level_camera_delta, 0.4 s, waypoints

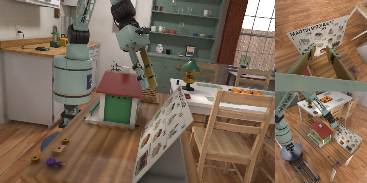R 70 215 886, 41 82 -40, -64 -6 -77, 48. Base. Camera 496, 3 28 96, 99 -11 0

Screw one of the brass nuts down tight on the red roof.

R397594458511466523500 B500500500
